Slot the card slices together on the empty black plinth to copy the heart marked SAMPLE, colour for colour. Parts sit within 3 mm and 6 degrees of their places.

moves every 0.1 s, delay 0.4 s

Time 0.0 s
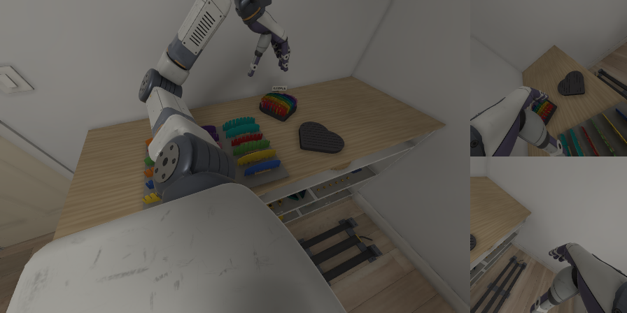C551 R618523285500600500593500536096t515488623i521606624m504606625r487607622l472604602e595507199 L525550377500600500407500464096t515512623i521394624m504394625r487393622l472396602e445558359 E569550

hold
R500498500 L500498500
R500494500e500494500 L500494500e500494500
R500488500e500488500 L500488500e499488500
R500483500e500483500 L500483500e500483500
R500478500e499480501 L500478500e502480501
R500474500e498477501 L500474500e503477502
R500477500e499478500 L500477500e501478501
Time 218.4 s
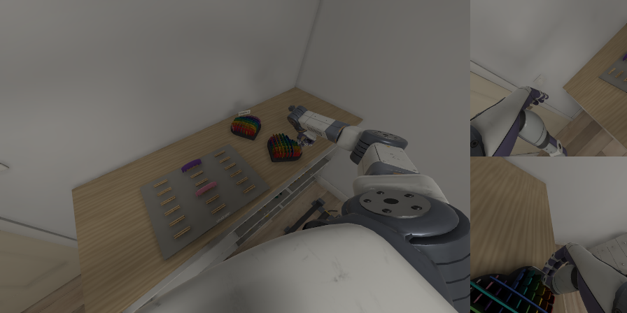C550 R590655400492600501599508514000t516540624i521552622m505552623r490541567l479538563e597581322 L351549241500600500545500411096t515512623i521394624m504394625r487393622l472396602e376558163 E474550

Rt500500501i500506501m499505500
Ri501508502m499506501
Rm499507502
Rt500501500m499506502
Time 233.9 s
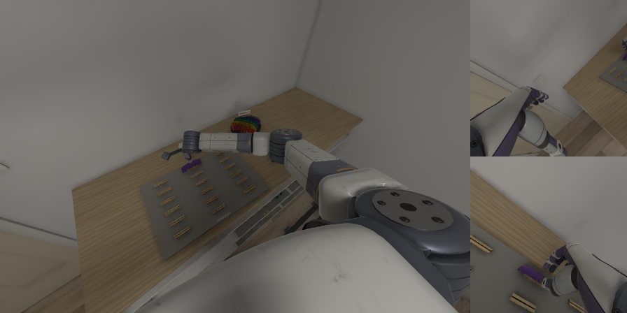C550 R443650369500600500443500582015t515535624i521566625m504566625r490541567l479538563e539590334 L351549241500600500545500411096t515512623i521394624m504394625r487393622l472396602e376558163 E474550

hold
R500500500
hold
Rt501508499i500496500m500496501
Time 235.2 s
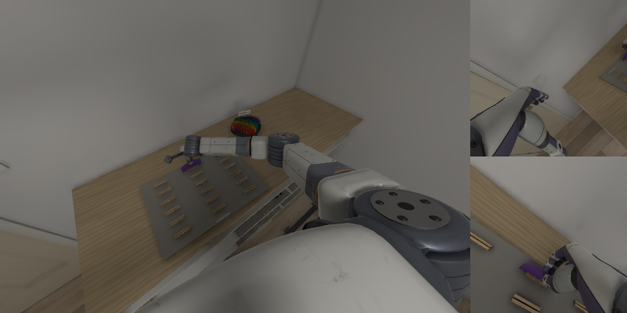C550 R443656369500600500443500582000t516542624i522555623m504557625r490541567l479538563e538592333 L351549241500600500545500411096t515512623i521394624m504394625r487393622l472396602e376558163 E474550

Rt501512497m501492496
hold
hold
R500493500
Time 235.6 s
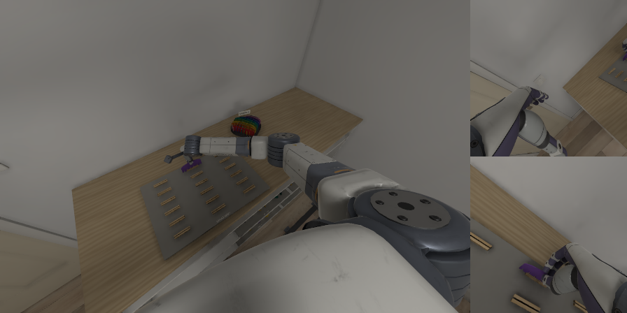C550 R443656369500600500443500582000t515541624i521553623m504554625r490541567l479538563e538592333 L351549241500600500545500411096t515512623i521394624m504394625r487393622l472396602e376558163 E474550

R502486501500501501500
R512481503500507501500
R526481505499514500500
R542485510499519500500e529495504
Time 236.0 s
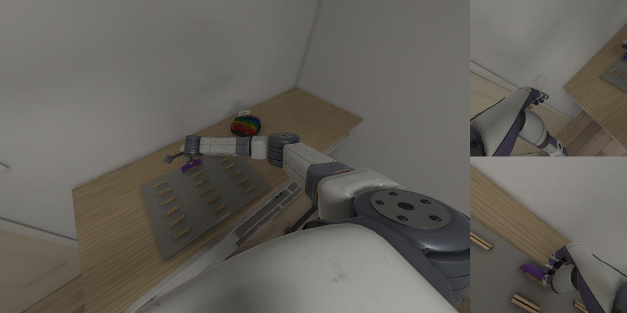C551 R443655369500600500443500582000t515541624i521553622m504553624r490541567l479538563e538592333 L351549241500600500545500411096t515512623i521394624m504394625r487393622l472396602e376558163 E474550

R555490513499523500500e537496502
R561493513498526500500e540496500
R562494513498526500500
R560494513499526500500
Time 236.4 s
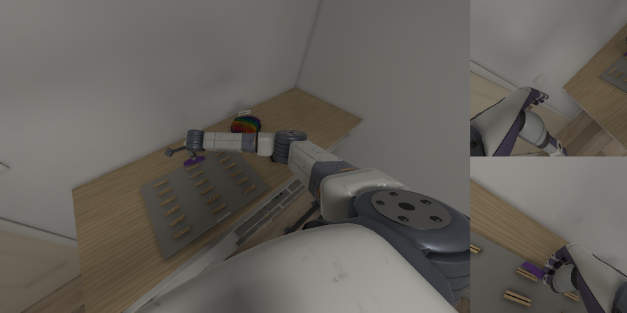C550 R453647372499600500459500591000t516541624i521553622m504552624r490541567l479538563e546590335 L351549241500600500545500411096t515512623i521394624m504394625r487393622l472396602e376558163 E474550

R561493514499526500500
R560493513498526500500e533492495
R562493513498526500500
R561493514499525500500
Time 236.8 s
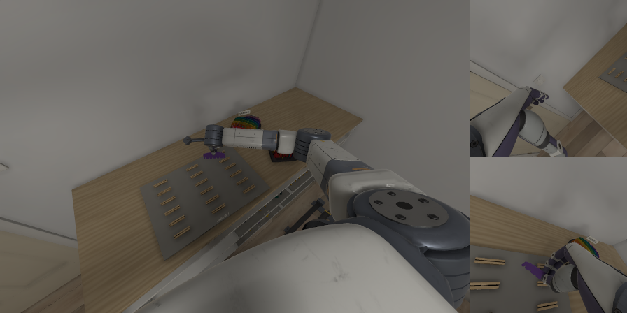C551 R480644377498600498497501600000t516541624i521553622m504552624r490541567l479538563e563589334 L351549241500600500545500411096t515512623i521394624m504394625r487393622l472396602e376558163 E474550

R561493514498526500500
R561493513498526500500e526489493
R561493513499526500500e525488493
R561493514499526500500e523489492
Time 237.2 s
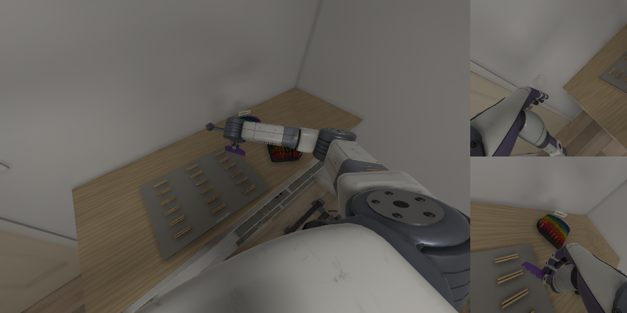C550 R510640384496600498539504592000t516541624i521553622m504552624r490541567l479538563e578586331 L351549241500600500545500411096t515512623i521394624m504394625r487393622l472396602e376558163 E474550

R561493513498526500500e520490492
R560493513498525500500e519489492
R561493513499526500500
R560492513499526500500
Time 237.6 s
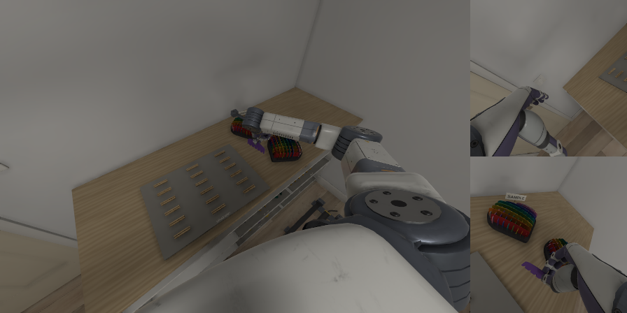C550 R536637390494600498571506570000t516541624i521553622m504552624r490541567l479538563e589581327 L351549241500600500545500411096t515512623i521394624m504394625r487393622l472396602e376558163 E474550

R559494513499525500500
R552502512499522500500
R544511509499520500500
R532515507499515500500
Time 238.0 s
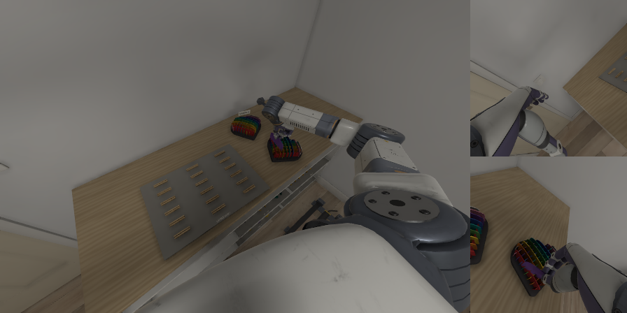C550 R560634395492600498591508541000t516541624i521553622m504552624r490541567l479538563e596577324 L351549241500600500545500411096t515512623i521394624m504394625r487393622l472396602e376558163 E474550

R520514505500510500500
R509508502
R502503500500501499500
hold
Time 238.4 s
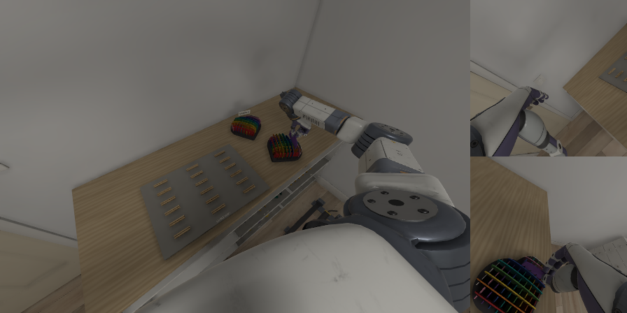C551 R580638399491600499599509511000t516541624i521553622m504552624r490541567l479538563e597577323 L351549241500600500545500411096t515512623i521394624m504394625r487393622l472396602e376558163 E474550

hold
R500500501500499500500
R499502501500495500500
R498504500500492499500
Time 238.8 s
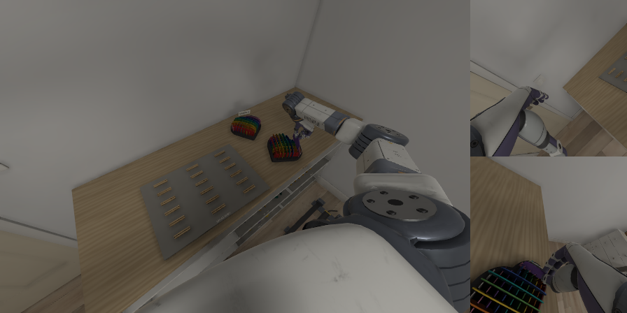C550 R581640400492600499599508509000t516541624i521553622m504552624r490541567l479538563e596578324 L351549241500600500545500411096t515512623i521394624m504394625r487393622l472396602e376558163 E474550

R498505499500494499500
R499505500
R500506500
R500506500e500498501
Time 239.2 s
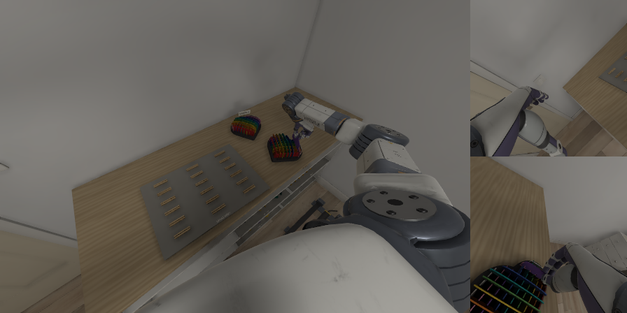C551 R581641400492600499599508515000t516541624i521553622m504552624r490541567l479538563e597578323 L351549241500600500545500411096t515512623i521394624m504394625r487393622l472396602e376558163 E474550

R500506500
R500505500
R500506500
R500506500
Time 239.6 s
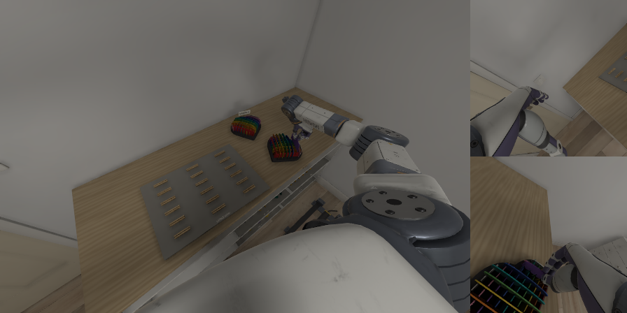C551 R581643400493600498598508517000t516541624i521553622m504552624r490541567l479538563e597578323 L351549241500600500545500411096t515512623i521394624m504394625r487393622l472396602e376558163 E474550

R500505500
R500505500
R500506500
R500506500
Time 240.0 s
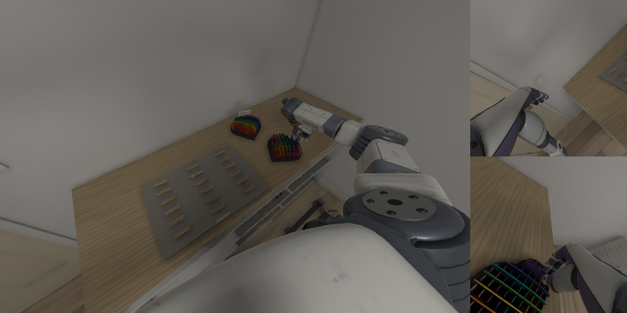C550 R581645400492600498598508517000t516541624i521553622m504552624r490541567l479538563e596579323 L351549241500600500545500411096t515512623i521394624m504394625r487393622l472396602e376558163 E474550

R500506500
R500506500
R500506500
R500506500
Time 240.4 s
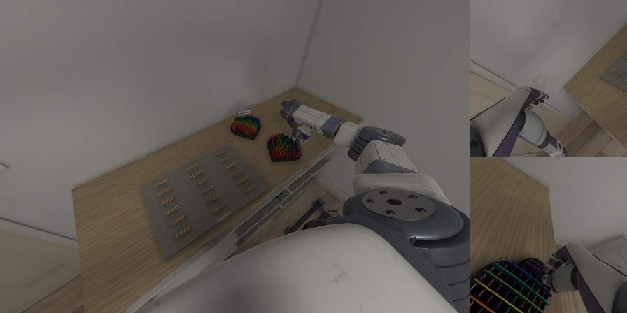C550 R581648400492600499598508517000t516541624i521553622m504552624r490541567l479538563e596580323 L351549241500600500545500411096t515512623i521394624m504394625r487393622l472396602e376558163 E474550

R499506500
R499505500
hold
hold
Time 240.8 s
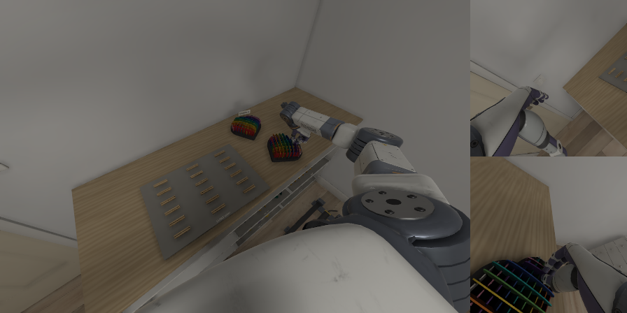C550 R581650400493600498598508517000t516541624i521553622m504552624r490541567l479538563e595581323 L351549241500600500545500411096t515512623i521394624m504394625r487393622l472396602e376558163 E474550

hold
Rt500493500i499504500m500504500
Rt500494500m501504500
Rt501495499i499504500m501504500
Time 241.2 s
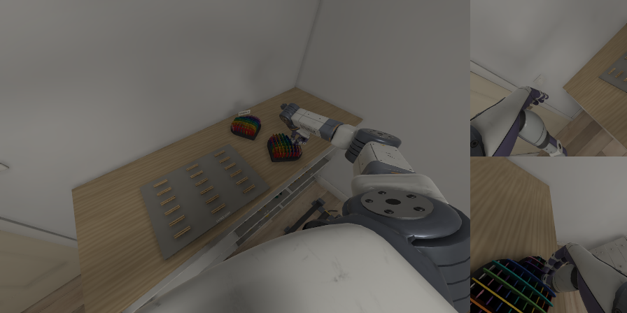C550 R581651400493600499598508517000t516541624i521553622m504552624r490541567l479538563e595581324 L351549241500600500545500411096t515512623i521394624m504394625r487393622l472396602e376558163 E474550

Rt500492500i500504500m501504500
Rt500491502i501504500m500504500
Ri501504500m499504500
Rt501498502i501505500m499505500
Rt502501501i500505500m499504500
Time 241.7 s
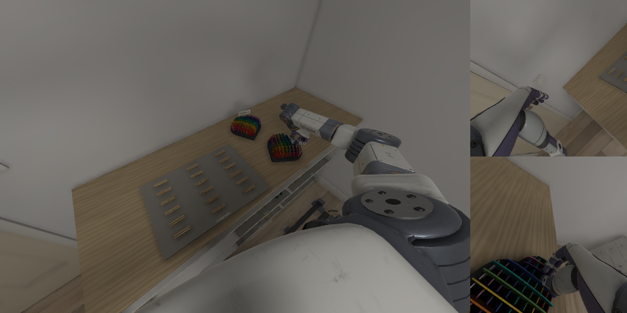C551 R581652400493600498598508517004t516538623i520558622m505557624r490541567l479538563e595581323 L351549241500600500545500411096t515512623i521394624m504394625r487393622l472396602e376558163 E474550

Rt502504501i500505501m500505501
Rt501503501m500502501
Rt500500501m500502501
Rt498498501m501502501
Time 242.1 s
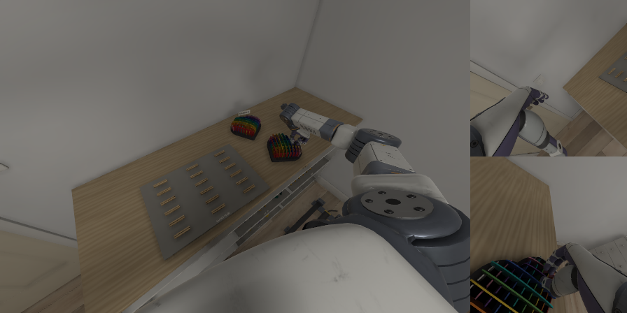C550 R581651400493600499598508517010t516537624i521563622m505561624r490541567l479538563e595581324 L351549241500600500545500411096t515512623i521394624m504394625r487393622l472396602e376558163 E474550

Rt498497500
Rt497495500i501501500
Rt498495499i501502499
R500498500t498495499i501503499m499501500
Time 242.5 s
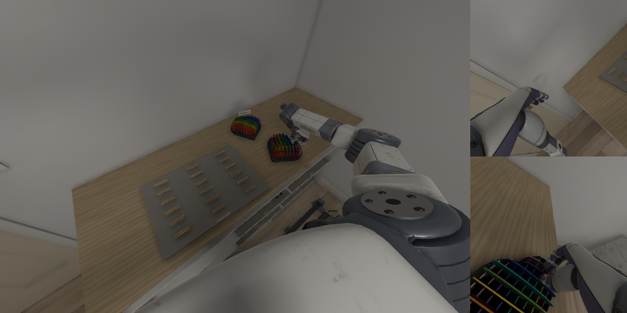C550 R580651400493600499598508517010t517540625i521566623m504564624r490541567l479538563e595581324 L351549241500600500545500411096t515512623i521394624m504394625r487393622l472396602e376558163 E474550

R500493500t498494500
R500486500t499493501i500500501m498501500
R500480500t501498501i499498501m499500500
R500481500t501501501i499496501
